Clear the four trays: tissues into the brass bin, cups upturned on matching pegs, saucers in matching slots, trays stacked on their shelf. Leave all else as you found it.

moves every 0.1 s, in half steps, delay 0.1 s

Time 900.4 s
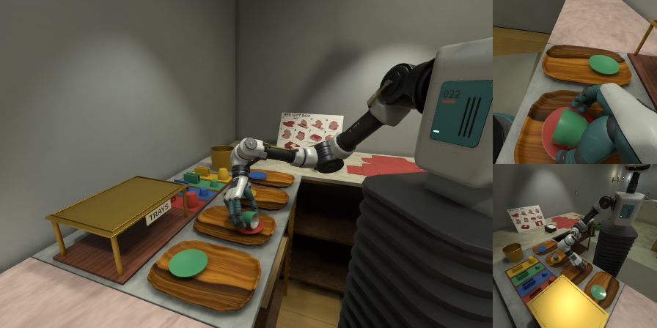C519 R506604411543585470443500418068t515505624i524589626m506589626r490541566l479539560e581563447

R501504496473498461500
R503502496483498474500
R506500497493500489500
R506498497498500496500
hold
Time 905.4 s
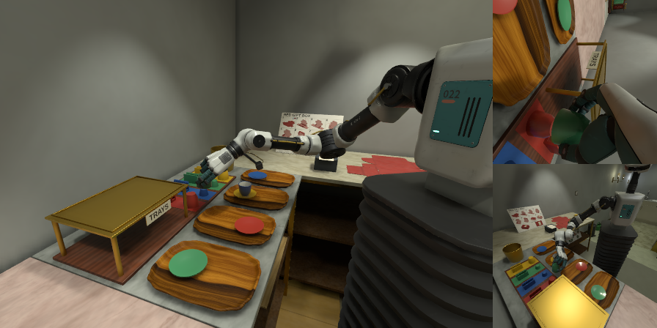C519 R466586443432569524466500406045t515516624i524576625m507575625r490543556l478542551e587553458

hold
Rt503531492i498483497m500486496
Rt502529493i498485497m500487496
R505498495t502528494
Rt502527494i499486497m500488497
Rt502526494
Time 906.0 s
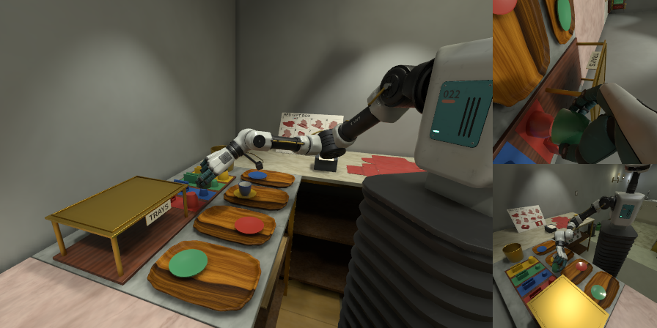C519 R466585442432569524466500406045t515516624i523576626m506575625r490543556l478542551e587553458

Ri499487497m500489497
hold
Rt502527494m500488497
Rt502529493i498485497m500487496
B499496500
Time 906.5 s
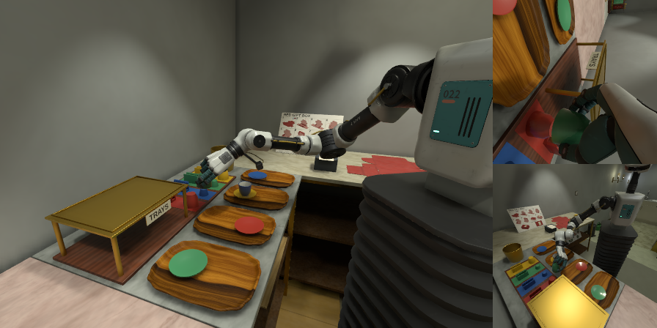C519 R466585442432569524466500406045t515516624i524577625m506575626r490543556l478542551e587553458

B497490500
B496483500
B494476500
B492470501
B491466501
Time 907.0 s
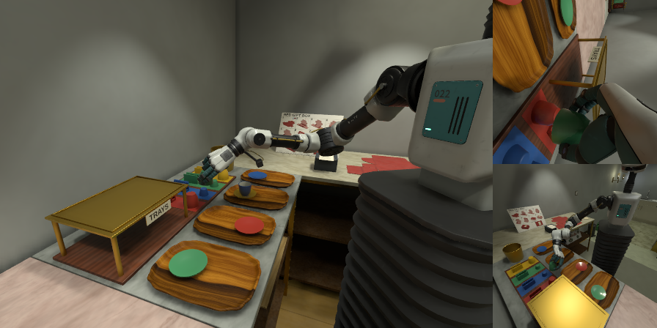C519 R466585451432569524466500406045t515516624i524576625m506575625r490543556l478542551e587553466

B491463500
B490461500
B490460501
B490461501
B491465500
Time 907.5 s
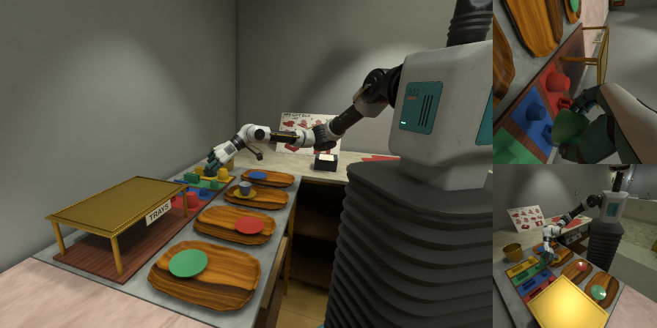C519 R468585472432569524466500406045t515516624i524576625m506575625r490543556l478542551e588553486

B492468500
B493473500
B494479501
B496486501
B497493501
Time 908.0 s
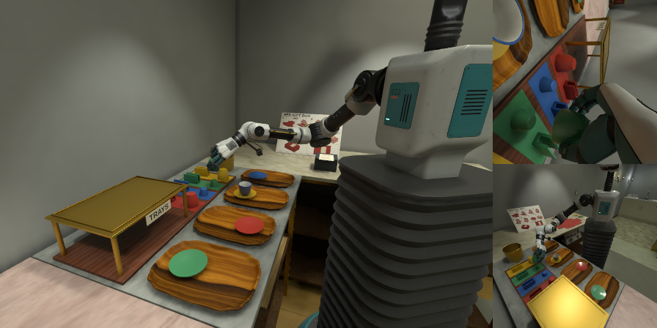C519 R468586487432569524466500406045t515516624i524576625m506575625r490543556l478542551e589553503

hold
hold
R508498499
hold
hold
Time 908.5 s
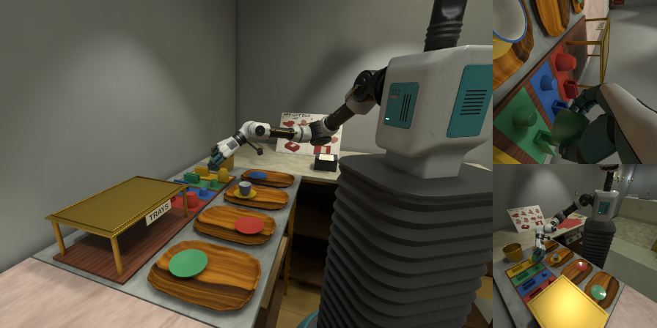C519 R469585488432569524467500406045t515516624i524576625m506575625r490543556l478542551e590552506

hold
hold
hold
R506532497
R504566498
R503576496
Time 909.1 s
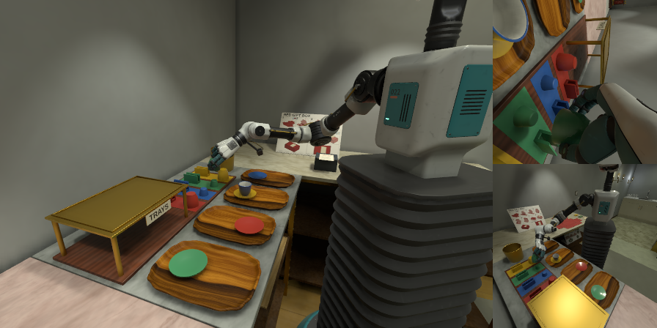C519 R469587488432569524466500406045t515516624i524576625m506575625r490543556l478542551e590553505

R503560496
R504550498
R506544499
R506534499
R506520497
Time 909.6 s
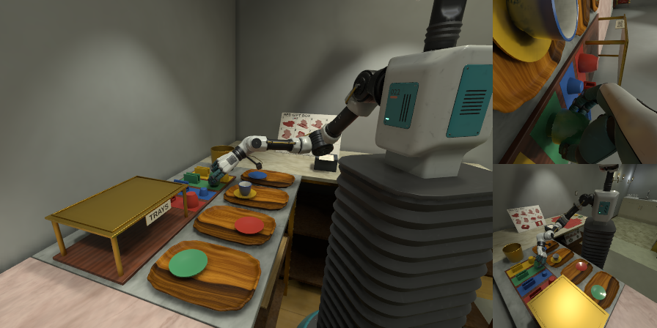C519 R469603488432569524466500406045t515516624i524576625m506575625r490543556l478542551e590562497

R504508498
hold
hold
hold
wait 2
R506500499
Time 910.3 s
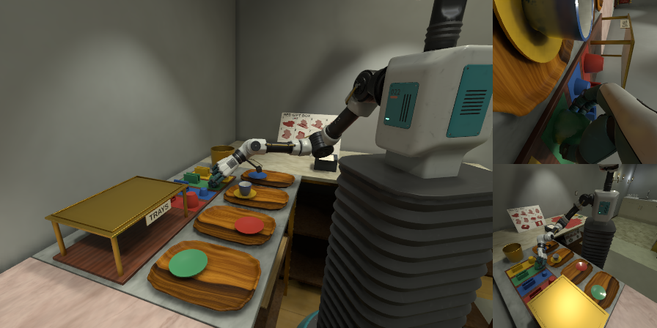C519 R469606488432569524466500406045t514516624i524576625m506575625r490543556l478542551e590563496

R504500501
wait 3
Rt501515498i499492499m500493498
R506502497t500499500i500499500m500499500
Rt500498500i500502500m500502500
Rt500497500i500504500m500504500
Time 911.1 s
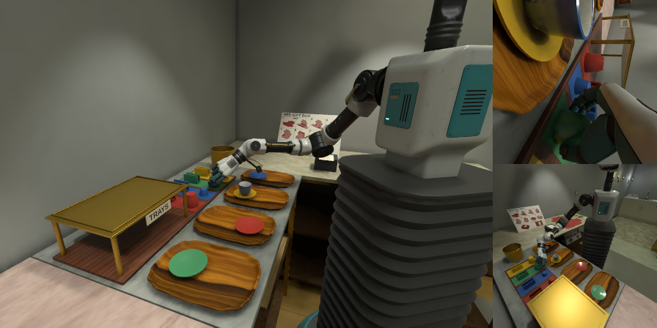C519 R469606488432569524466500406046t514515624i524577625m506576626r490543556l478542551e590563496

Rt501492500i500511500m500511500r500499502l500499501
Rt502489500i500511500m500512500r500498505l500500503
Rt501493500i500506500m500508500r500499504l500499504
Rt501498500
Rt500501500r500498504l501497504
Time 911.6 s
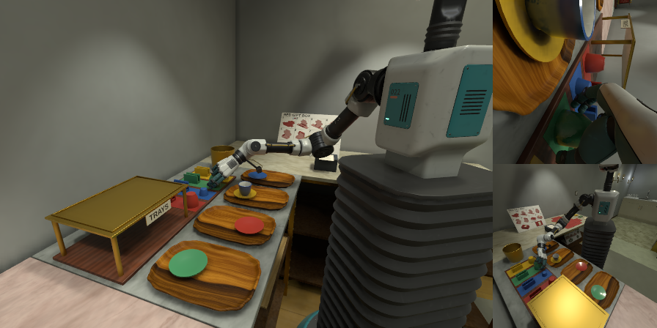C519 R469607488432569524466500406070t515504624i524589625m506588626r490542560l478541554e590563496

R504498498l501498503
Rr500499503l501499503
R504498498r500500502
hold
Rr500500501
hold
R504492498t500497500i500504500m500504500
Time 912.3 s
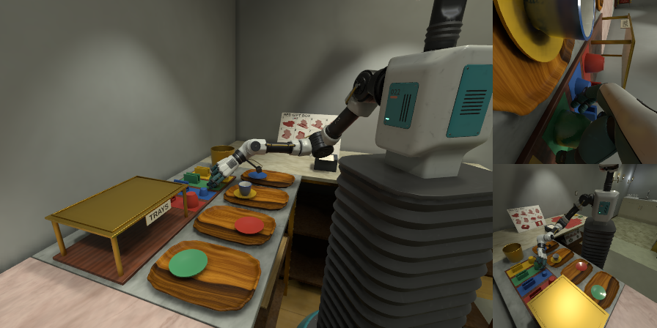C519 R469606488432569524466500406069t515505624i524588625m506589626r490540565l479539559e590563496

R506480497
R508464497500500498500t500497500
R510450497497502494500
R515446492490506485500
R527456487480510470500
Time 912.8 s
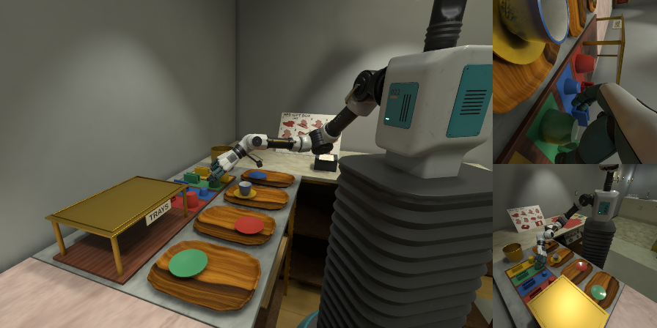C519 R470599488434571523466499406076t515502624i524592625m506593626r490540566l479539559e590560499

R536470479470512457500
R541482477465514450500
R543486474463516448500
R543486476463516446500
R545488476463516446500
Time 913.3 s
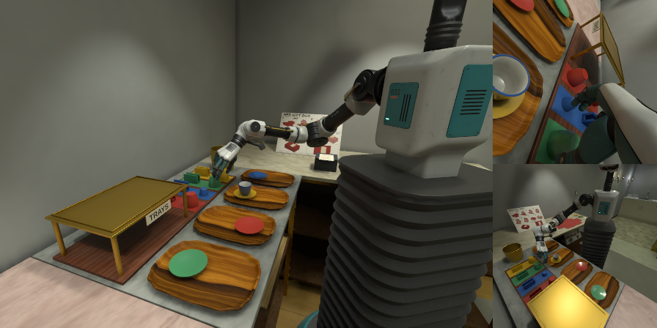C519 R479594482469595506453490412076t515501624i524592625m506593626r490540566l479539559e586553504

R546490478463516446500
R544494478463516448500
R544498478463516448500
R546500478463516446500
R546502478463516446500
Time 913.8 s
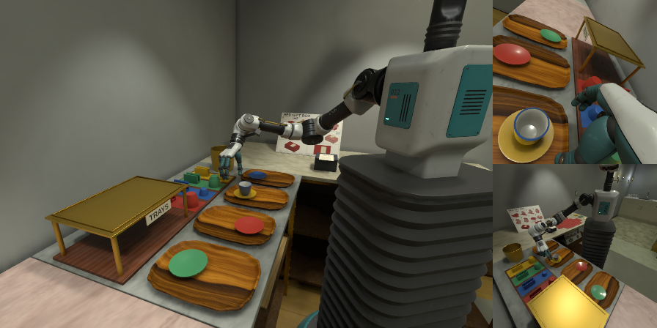C519 R491592475513596475436489424076t515501624i524592625m506593626r490540566l479539559e581550504

R546504478465516448500
R544504478466514452500
R536502483473512459500
R529502488480510470500
R517502492490506483500
